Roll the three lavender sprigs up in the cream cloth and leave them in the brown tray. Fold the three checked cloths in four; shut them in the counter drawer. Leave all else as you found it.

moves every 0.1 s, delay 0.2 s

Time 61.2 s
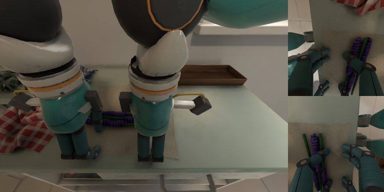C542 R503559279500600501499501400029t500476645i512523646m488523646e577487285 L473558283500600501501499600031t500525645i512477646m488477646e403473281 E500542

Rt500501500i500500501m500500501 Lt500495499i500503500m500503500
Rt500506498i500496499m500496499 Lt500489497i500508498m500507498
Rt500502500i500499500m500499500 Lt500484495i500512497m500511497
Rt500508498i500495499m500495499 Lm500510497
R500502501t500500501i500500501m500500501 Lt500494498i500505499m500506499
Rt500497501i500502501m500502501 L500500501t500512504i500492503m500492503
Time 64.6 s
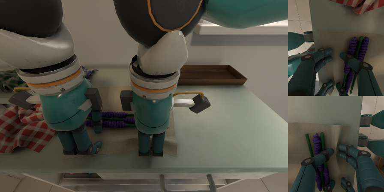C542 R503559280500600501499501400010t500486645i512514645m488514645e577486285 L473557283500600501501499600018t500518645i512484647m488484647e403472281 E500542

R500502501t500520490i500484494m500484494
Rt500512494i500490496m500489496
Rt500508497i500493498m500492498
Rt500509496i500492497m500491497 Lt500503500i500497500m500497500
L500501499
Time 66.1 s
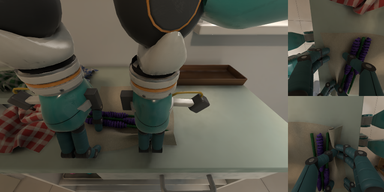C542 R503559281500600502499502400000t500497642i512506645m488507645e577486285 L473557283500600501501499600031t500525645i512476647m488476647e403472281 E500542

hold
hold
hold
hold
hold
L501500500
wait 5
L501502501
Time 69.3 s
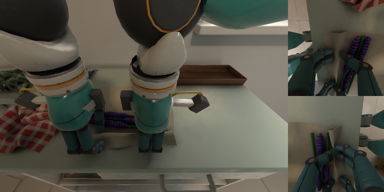C542 R503559281500600502499502400000t500496642i512506645m488507645e577486285 L474558284500600502501498600017t500518645i512483646m488484646e404473282 E500542

Lt500491496i500507498m500507498
Lt500497499i500503500m500503500
Lt500501501i500499501m500500501
Lt500500501i500500501m500501501
hold
Lt500492497i500505498m500506498
Lt500486493i500511496m500511496
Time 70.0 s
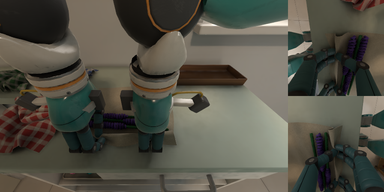C542 R503559281500600502499502400000t500496642i512506645m488507645e577486285 L474559284500600502501498600000t500507642i512492644m488492644e404473282 E500542

Lt500483491i500513494m500513494
Li500513494m500514494
Lt500483491i500513494
Lm500514494
Li500514494
Lt500483490
Lm500515493
hold
Li500514493
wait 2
R500500501499500500500 L500500501499500500500
R500498501 L500498502
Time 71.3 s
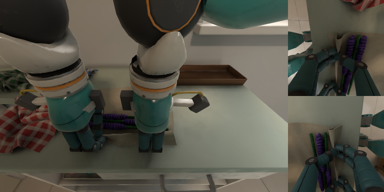C542 R503559281500600502499502400000t500496642i512506645m488507645e577486285 L474559284500600502501498600000t500504642i512494644m488493644e404473282 E500542

R500495502499500500500 L500495502498500500500
R500493502498500500500 L500493502497500500500
R500493503497500500500 L500492503497500500500
R500493503496500500500 L500492504497500500500
R500493503496500500500 L500493504496500500500
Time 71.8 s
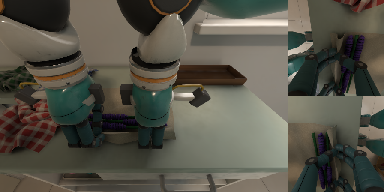C542 R503557281500600499499499400000t500496642i512506645m488507645e577485286 L474556284500600498501502600000t500504642i512494644m488493644e404472282 E500542

R500494504496500500500 L500494503496500500500
R500495504496500500500 L500495504496500500500
R500495505496500500500 L500495505495500500500
R501495506495500500500 L500495506495500500500
R501495507494500500500 L500495507495500500500
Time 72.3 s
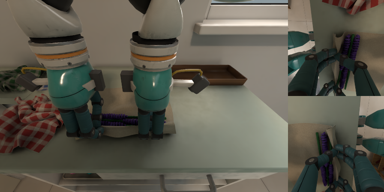C542 R503553283500600491499491400000t500496642i512506645m488507645e577483286 L474553286500600491501509600000t500504642i512494644m488493644e404470282 E500542

R500495507494500500500 L500495508494500501500
R500496507494500500500 L500496508494500500500
R500497508494500500500 L500497509494500500500
R500499508494500500500 L500499509494500500500
R500500509493500500500 L500500509493500500500
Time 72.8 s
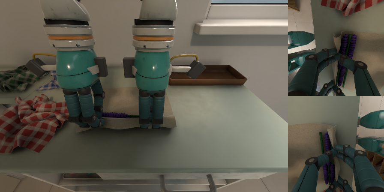C542 R503551287500598481499481402000t500496642i512506645m488507645e577482286 L474550290500598480501520598000t500504642i512494644m488493644e405469283 E500542

R500501509493500500500 L500501509493500500500
R500501510493500500500 L501501510493500500500
R501502510493500500500 L500502510493500500500
R501502511492500500500 L500502511493500500500
R500503511492500500500 L500502511493500501500
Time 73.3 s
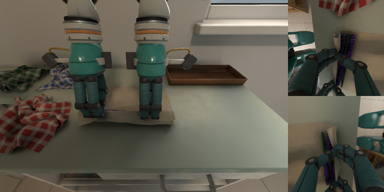C542 R503551292499595468499468405000t500496642i512506645m488507645e574484287 L474550295500595467501533595000t500504642i512494644m488494644e409471284 E500542

R500503510493500500500 L500503510493500501500
R501503509494500500500 L500503509494500500500
R500502507495500500500 L500502507495500500500
R500501505497500500500 L500502505496500500500
R500501503
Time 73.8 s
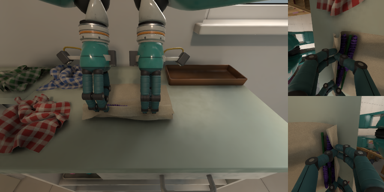C542 R503552297499589455499455411000t500496642i512506645m488507645e569486287 L474551300499590456501544590000t500504642i512494644m488494644e415475286 E500542

L500501501
R500500500500500500500
hold
L500500501
R500500503499500500500 L500500503499500500500
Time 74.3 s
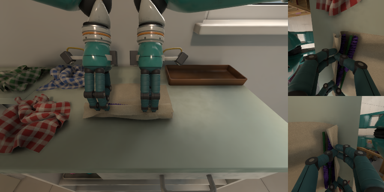C542 R503552298499589454499454411000t500496642i512506645m488507645e567486287 L474551301499588453501547588000t500504642i512494644m488494644e417476287 E500542

R500501506498500500500 L500500506498500500500
R500501509498500500500 L500501509
R500501511498500500500 L500501511498500500500
R500501511 L500501512
R501501511499500500500 L500501511499500500500
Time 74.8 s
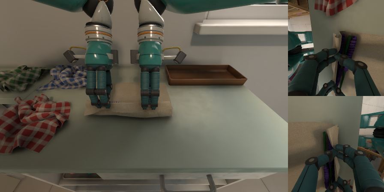C542 R503552301499587451499451413000t500496642i512506645m488507645e565487287 L474552304499587451501549587000t500504642i512494644m488494644e419477287 E500542

R500502511 L500501511
R500502511 L501502512
R500502512 L500503512
R501503512 L500503511
R500503509 L500503509
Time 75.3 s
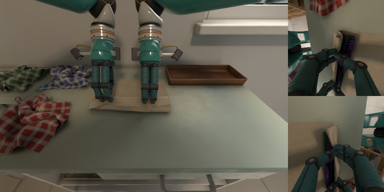C542 R503553307499587450499450413000t500496642i512506645m488507645e559487287 L474552310500586450501550586000t500504642i512494644m488494644e425478288 E500542

R500502507 L500502507
L500501504
hold
hold
L500500500
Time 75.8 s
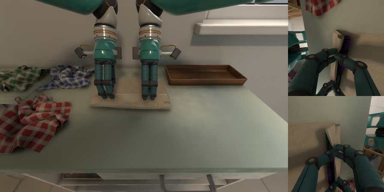C542 R503554311499587450499450413000t500496642i512506645m488507645e554486287 L474553314500587450501550587000t500504642i512494644m488494644e429479289 E500542

R500500501 L500500501
R500501503 L500500503
R500501505 L500501506
R500501507 L500502507
R500501507 L500501506
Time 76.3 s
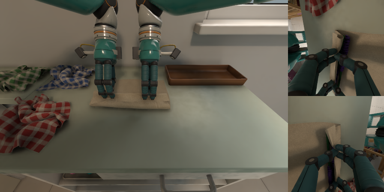C542 R503554312499587450499450413000t500496642i512506645m488507645e554486287 L474553315500587450501550587000t500504642i512494644m488494644e430479289 E500542

L500501504
hold
hold
hold
hold
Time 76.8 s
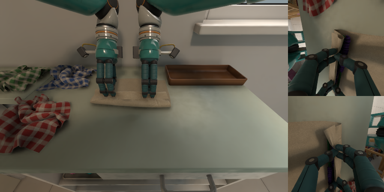C542 R503555314499587450499450413000t500496642i512506645m488507645e550486287 L474554317500586450501550586000t500504642i512494644m488494644e433480289 E500542

hold
hold
Rt500517490i500486493m500486493 Lt500484491i500513494m500514494
R500500499t500507496i500494497m500493497 L500499499t500493497i500505498m500506498
R500499498t500494502i500503501m500503501 L500499498t500505501i500496501m500497501
R500499498t500489503i500508502m500507502 L500499498t500511503i500491502m500492502
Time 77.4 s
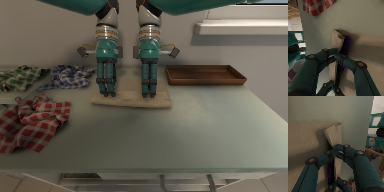C542 R503555314499587450499450413000t500496642i512506645m488507645e550486287 L474554317500587450501550587000t500504642i512494644m488494644e433480289 E500542

R500499498t500484504i500512502m500512502 L500499498t500515503i500488502m500489502
R500498498t500490502i500508501m500508501 L500498498501500500500t500511503i500491502m500492502
R500498498501500500500t500491501i500508501m500508501 L500498498t500510501i500492501m500492501
R500498498t500497500i500503500m500503500 L499498498t500505500
R500498498501500500500t500495500i500506500m500506500 L500498497t500505500i500495500m500494500
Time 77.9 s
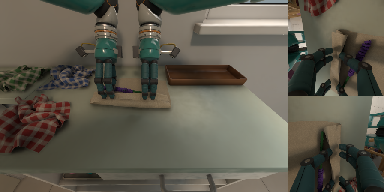C542 R503554313499587451499451413016t500483646i512516647m488516647e552486287 L474553316499587451501549587017t500518645i512484646m488484647e431479289 E500542

R500497498t500497500i500504500m500503500 L500497498501500500500
R500497498501500500500t500494500i500507500m500507500 L500497499t500505500i500495500m500495500
R500498498t500497500i500503500m500503500 L500497499501500500500m500496500
R500498499501500500500t500494500i500506500m500507500e503495501 L500497499501500500500t500505500i500494500m500494500
R500497500t500497500i500503500m500503500 L500497499i500496500m500496500
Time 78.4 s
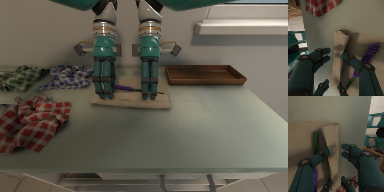C542 R503552312499588452499452412029t500476646i512523647m488522647e555485287 L474552315499588452501548588030t500525645i512477647m488477647e428478289 E500542

R500496500502500500500t500495500i500505500m500505500 L500497500502500500500t500504500i500495500m500495500
R500497500502500500500 L500497500502500500500t500504500
R500496501502500500500t500496500i500504500m500504500 L500496501502500500500i500496500m500497500
R500496502502500500500 L500497501502500500500m500498500
Lt500501500
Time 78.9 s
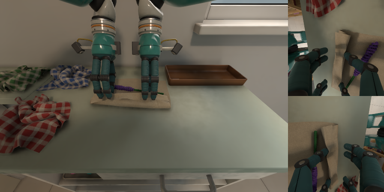C542 R504551312499589455499455411041t500470646i512528647m488528647e557484288 L474550315499589455501545589042t500530645i512471647m488471647e426477289 E500542

hold
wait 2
R500497500501500500500 L500497501501500500500i500501500
R500494501503500500500t500501500i500499500m500499500 L500493502503500500500t500499500m500501500
R500491503504500500500 L500490503504500500500
R500490504505500500500t500502500 L500490504505500500500
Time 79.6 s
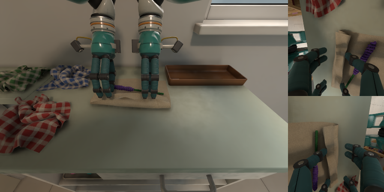C542 R504550312499590457499457410045t500468646i512530647m488530647e559483288 L474549315499590456501544590045t500532645i512469647m488470647e425475289 E500542

R500491505505500500500t500501500i500499500m500499500 L500492505505500500500t500496499i500504499m500504499
R500494506506500500500t500501500 L501494506506500499500t500499500i500501500m500501500
R500497509506500500500t500501500i500499500m500498500 L500497509506500499500t500496499i500503499m500503499
R500499512507500500500m500499500 L499499513507500500500t500501500i500499500m500500501
R500501517508500500500t500505499i500496499m500496499 L500502518508500500500t500497500i500503500m500503500
